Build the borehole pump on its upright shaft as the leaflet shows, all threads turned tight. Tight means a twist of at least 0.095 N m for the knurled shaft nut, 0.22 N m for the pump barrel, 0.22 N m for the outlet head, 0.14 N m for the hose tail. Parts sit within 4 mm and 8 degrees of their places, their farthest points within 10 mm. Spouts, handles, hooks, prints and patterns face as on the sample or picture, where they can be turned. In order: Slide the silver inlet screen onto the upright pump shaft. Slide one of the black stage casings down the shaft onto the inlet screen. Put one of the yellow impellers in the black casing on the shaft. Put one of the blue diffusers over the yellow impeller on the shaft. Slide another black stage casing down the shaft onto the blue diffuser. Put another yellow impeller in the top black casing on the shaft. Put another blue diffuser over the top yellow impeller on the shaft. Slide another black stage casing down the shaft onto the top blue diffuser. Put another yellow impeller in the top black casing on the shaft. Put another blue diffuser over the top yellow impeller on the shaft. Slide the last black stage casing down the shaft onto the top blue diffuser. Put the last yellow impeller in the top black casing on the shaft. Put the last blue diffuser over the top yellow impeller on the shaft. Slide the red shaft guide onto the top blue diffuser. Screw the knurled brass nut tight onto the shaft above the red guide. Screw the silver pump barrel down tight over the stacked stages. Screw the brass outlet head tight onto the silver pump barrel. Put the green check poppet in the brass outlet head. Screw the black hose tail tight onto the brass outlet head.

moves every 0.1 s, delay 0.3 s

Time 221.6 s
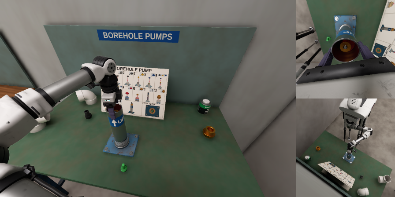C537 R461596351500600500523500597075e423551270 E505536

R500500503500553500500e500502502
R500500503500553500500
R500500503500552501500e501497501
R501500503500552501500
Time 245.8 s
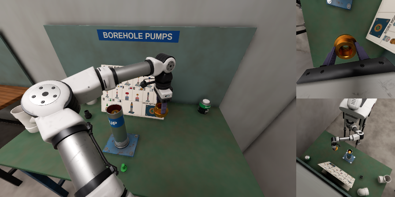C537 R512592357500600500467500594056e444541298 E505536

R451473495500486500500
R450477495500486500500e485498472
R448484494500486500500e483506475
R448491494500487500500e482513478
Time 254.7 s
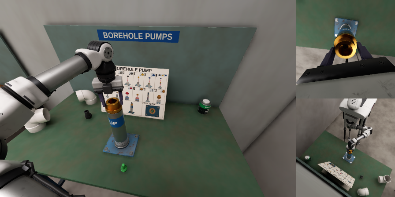C537 R461583350500600500587500549067e427544269 E505536

R499500500500446500500e499502500
R499500499500446500500e500499498
R500500499501446500500e499502499
R500500499501446500500e500498498
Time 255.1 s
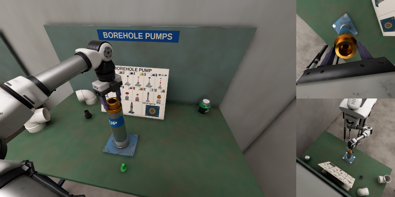C537 R461583350500600500525500597067e426544269 E505536

R500500500500451499500e500499499
R500500500500458499500e500500500
R500500500500471500500
R500500500500487500500
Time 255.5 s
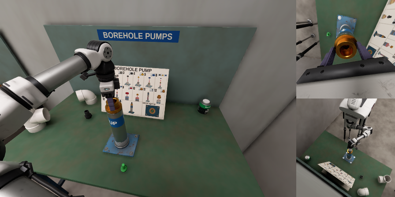C537 R460583350500600500449500586067e426543269 E505536

hold
hold
R500500500500500500480
hold
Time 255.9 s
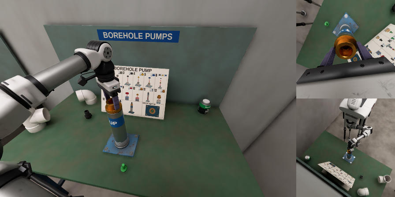C537 R461583350500600500429500570067e427543268 E505536

hold
hold
hold
hold
R500500500500508500500
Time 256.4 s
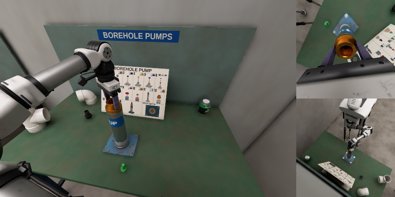C537 R460583350500600500428500570056e427543268 E505536

R500500500500522500500
R500500500500536500500
R501500500500547501500e495519509
R501500500500552501500
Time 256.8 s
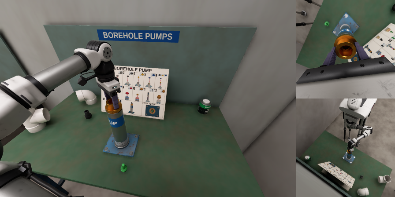C537 R460583350500600500435500576056e426544269 E505536

R501500500500554500500e498508504
R502500500500555500500e499502501
R502500499500555500500e501497499
R502500499500554500500e500500499
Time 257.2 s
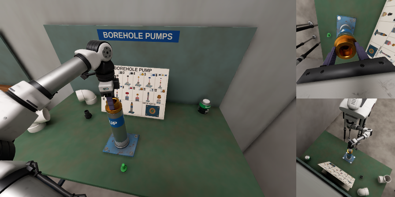C537 R461583350500600500500500600056e425550272 E505536

R502500499500554500500e499502500
R502500498500555500500e499501499
R502500498500555501500e500499498
R502500498500554501500e500498498
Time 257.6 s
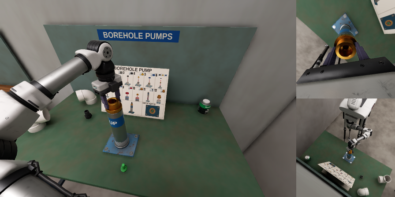C537 R461583351500600500579500561056e425551272 E505536

R501500497500554500500e499503500
R501500497500555501500e500499498
R501500497500555501500e500500499
R501500497500554501500e500496497
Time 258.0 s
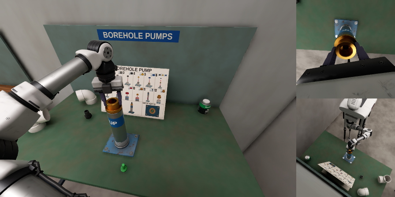C537 R461583351500600501599500484056e425551272 E505536

R500500496500554501500
R500500496500554501500e500498498
R499500497500555501500e500499498
R499500497500555502500e500496496
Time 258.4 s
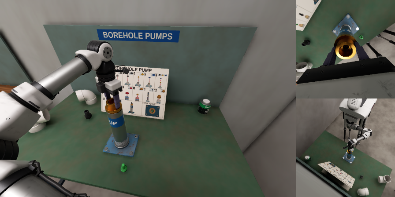C537 R461583350501600500556500417056e424551272 E505536

R499500497501554502500e499499497
R499500497501554501500e499500497
R498500497501554501500e499500497
R498500498501554501500e499500497
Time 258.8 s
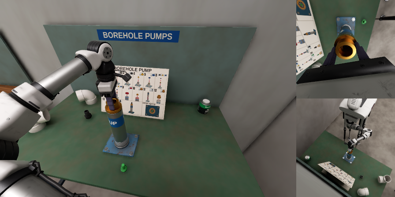C537 R461583350501600500478500402056e424551272 E505536

R498500498501554501500e499499497
R498500499500554501500e499502499
R498500499500554500500e500498497
R498500499500550500500
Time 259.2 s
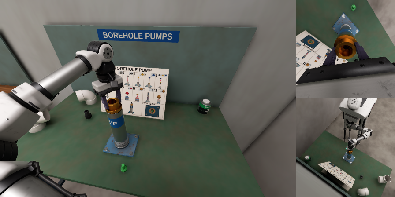C537 R461583350500600500420500441056e424551272 E505536

R498500499500543500500
R499500500500529500500
R499500499500513500500e500501501
hold
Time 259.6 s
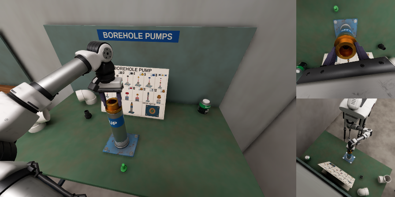C537 R461583350500600500401500513056e424553273 E505536

hold
R499500499500500500511
hold
hold
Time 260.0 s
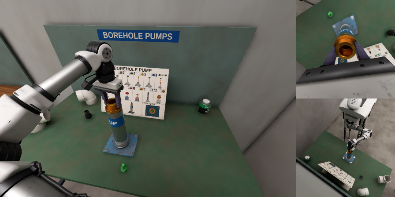C537 R461583350500600500405500532056e424553273 E505536

hold
hold
hold
R501500501500497500500
R501500500500485500500
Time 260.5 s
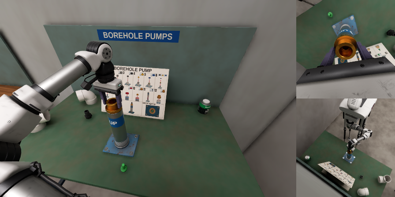C537 R461583350500600500405500532067e424553273 E505536

R500500500500471500500
R500500500500458500500
R500500500500449500500
R501500500501446500500e506478490
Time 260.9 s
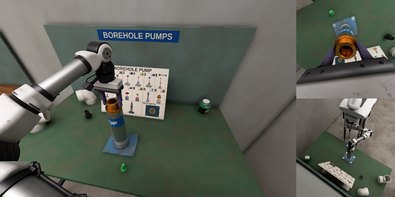C537 R461583350500600500401500510067e424551272 E505536

R501500500501446500500e504486494
R501499499500446500500e501496498
R500500500500446499500e500501501
R500500501500445499500e500500500
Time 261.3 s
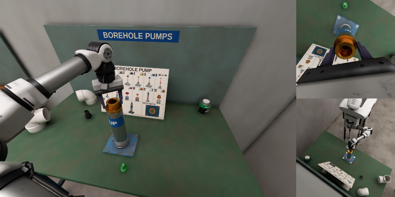C537 R461583350500600500422500437067e426544269 E505536

R501500500500445499500e500501501
R501500500500446500500e500499499
R500500501500446500500e500500501
R500500501500445500500e500499500
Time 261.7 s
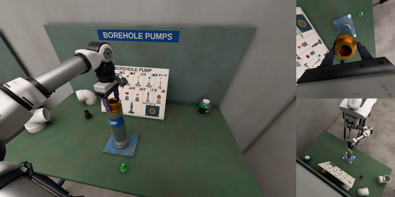C537 R461583350500600500493500400067e426544269 E505536

R500500501500445500500e500501501
R500500500500446500500e500500500
R500500501501446500500e500501500
R499500501501445500500e500499499
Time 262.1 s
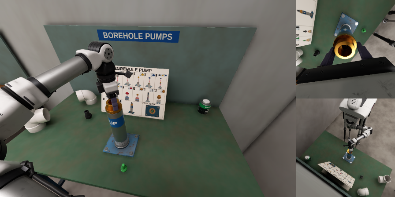C537 R461583350500600500568500426067e426544270 E505536

R499500500500445499500e500501500
R499500500500446499500e500499499
R500500500500446500500e500500500
R500500500500445500500e500499500
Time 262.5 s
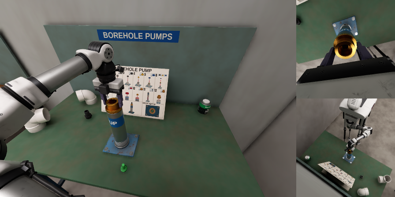C537 R461583350500600500600500509067e426544269 E505536

R500500500500445500500e500501500
R499500500500446500500e500499499
R499500500500446500500e499501500
R499500500500445500500e500499499
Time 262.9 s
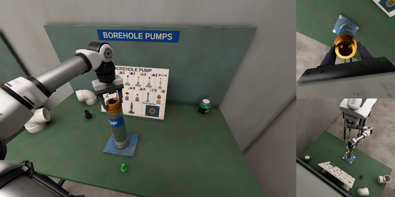C537 R461583350500600500569500572067e426544269 E505536

R500500500500445500500e500501499
R500500499501446500500e500499498
R500500499501447500500e500498498
R500500499500453499500e500500500
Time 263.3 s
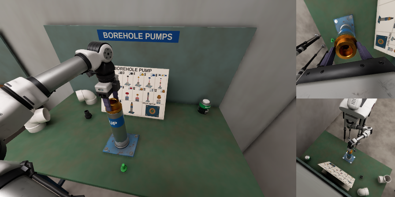C537 R461583350500600500495500600067e426544269 E505536

R500500500500463499500
R500500501500479500500e501498500
hold
hold
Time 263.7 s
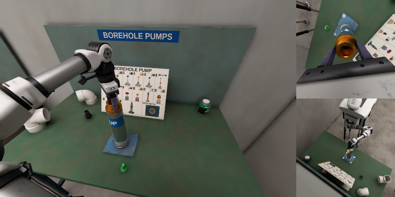C537 R461583350500600500433500574067e427543268 E505536

R500500500500500500480
hold
hold
hold
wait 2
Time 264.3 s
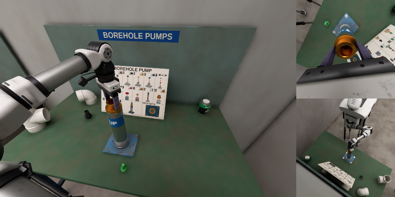C537 R461583350500600500428500569067e427543269 E505536

hold
hold
R500500500500503500500
R500500500500515500500
R500500500500529500500
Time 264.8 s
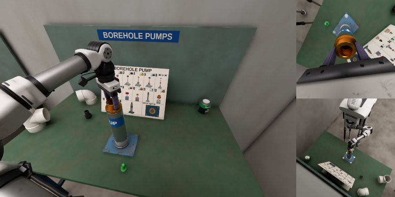C537 R461583350500600500428500569057e427543269 E505536

R500500500500541500500
R501500500500550500500
R501500500500553500500
R501500500500554500500e499505503
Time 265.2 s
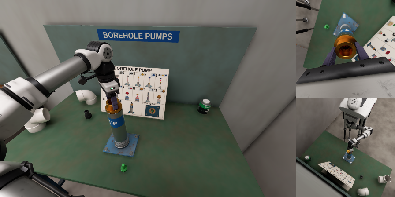C537 R460583350500600500460500592057e425547270 E505536

R501500500500554500500e500500501
R502500499500554501500e501497499
R502500499500554501500
R502500498500554500500e500499499
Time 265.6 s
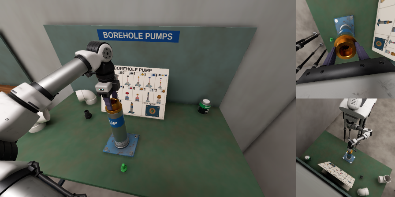C537 R460584351500600500538500592057e424551272 E505536

R502500498499554500500
R502500498499554500500e500499500
R501500498499554500500e500499499
R501500498499554500500e501496498
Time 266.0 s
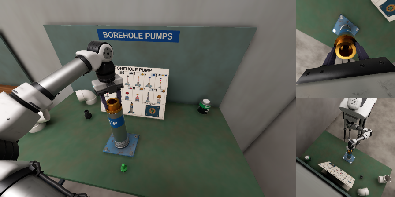C537 R461584351500600501593500536057e424551272 E505536

R501500498500554501500e501498500
R501500498500554501500e499502500
R501500498500554501500e500499499
R501500498500554501500e500499499
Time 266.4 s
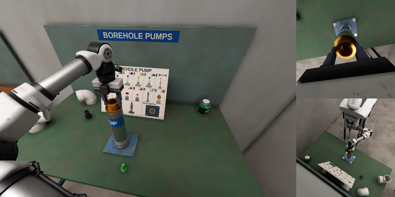C537 R461584350500600500594500467056e424551272 E505536

R501500498500554501500e501496498
R501500497500554501500
R500500497500554501500e500498498
R500500497500555501500e500498498
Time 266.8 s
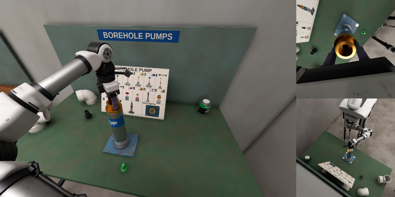C537 R461584350501600500541500409056e424551272 E505536

R500500497501554501500e501494496
R500500497501554501500
R500500497501554501500e499501498
R499500497501553501500e499499497
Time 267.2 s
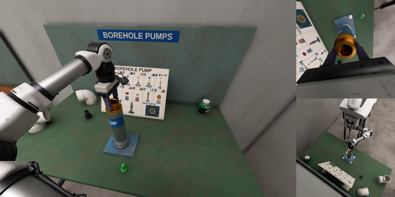C537 R461584350501600500453500412056e424550271 E505536

R499500497500546500500
R499500497500537500500
R499500497500522500500
hold
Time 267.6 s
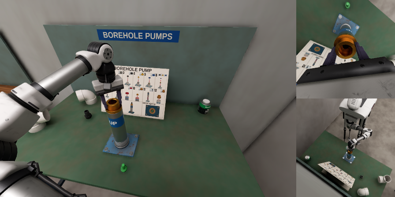C537 R461584350500600500405500468056e424552272 E505536

hold
hold
R499500497499502500519
hold
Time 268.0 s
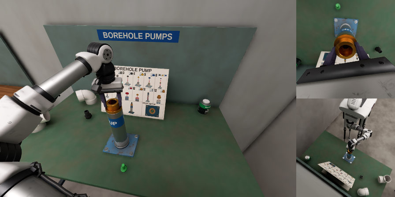C537 R461584350500600501401500486056e423554273 E505536

hold
R499500499500501500500
hold
hold
R500500500500494500500
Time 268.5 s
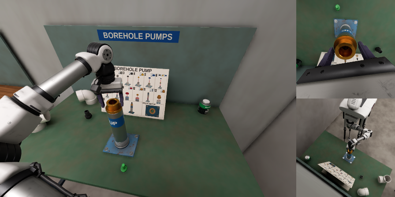C537 R461584350500600500401500487075e423554273 E505536

R501500500500483500500
R501500500500472500500e503488495
R500500499500463500500
R500499500500462500500
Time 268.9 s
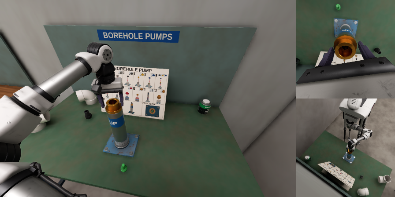C537 R461584350500600500403500476075e424553272 E505536

R501500500500467499500
R500497500500478499500
R500490500500490500500
R502482498500497500465
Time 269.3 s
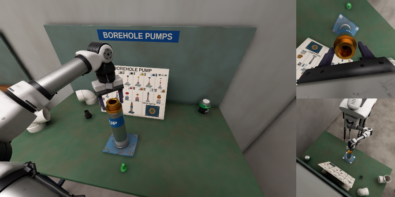C537 R461584350500600500428500430075e425547270 E505536

R506476495499498499500
R512481488498496497500e502496500
R520496480497494496500
R526512472495491494500
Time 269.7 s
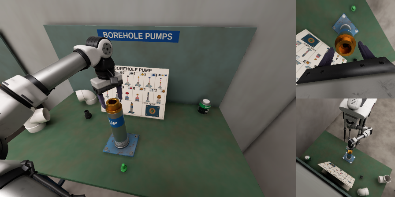C537 R463576348501600499437500422064e427543270 E505536

R529521466494488492500
R524528463494487490500
R512535464494486489500
R501541466495486489500e484528464
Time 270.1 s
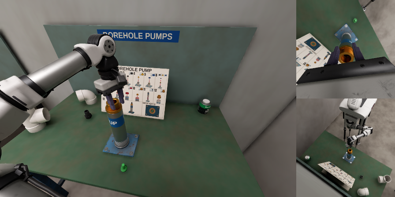C537 R473580338510599494447500415040e425545265 E505536

R494544468495487490500e485531459
R492545472496488490500e488534460
R493547477497489491500
R494549482497490492500
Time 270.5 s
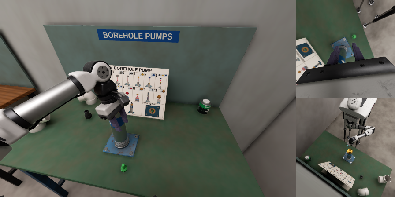C537 R475599321528595491467500405040e418557250 E505536

R496551486498491493500
R498552491498492493500
R499553496499493494500
R499551499499493495500
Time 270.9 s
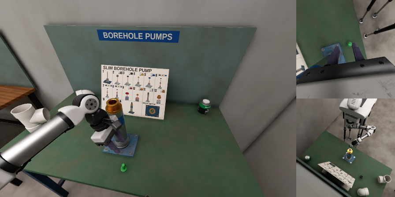C537 R473618314540591492480500402040e416573236 E505536

R500546500499494496500
R500536500500496497500
R500523500500497498500
R500512500
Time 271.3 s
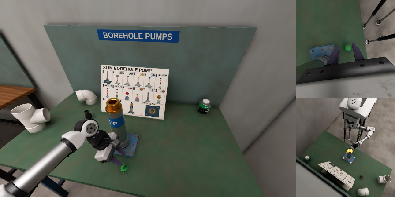C537 R473640313548587495490500400040e416588230 E505536

hold
R500501500
hold
hold
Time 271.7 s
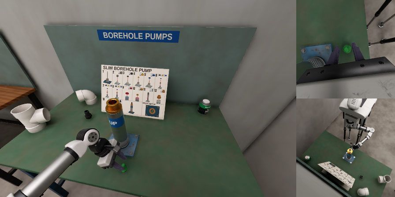C537 R473646313550587496493500400040e417592229 E505536

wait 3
R500506501
R500512501
R500513500
R500512500
R500508500
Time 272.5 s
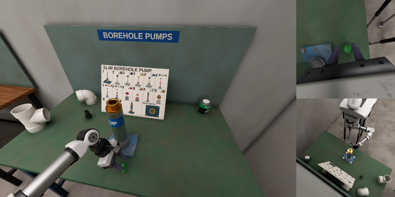C537 R473648313550587496493500400040e417593230 E505536

hold
hold
R500500500500500500469
hold
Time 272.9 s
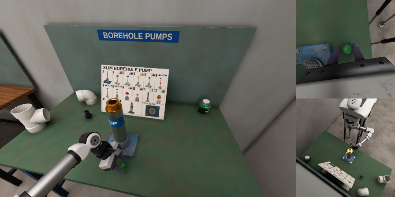C537 R473652313550587496493500400040e417595230 E505536

hold
hold
hold
hold
hold
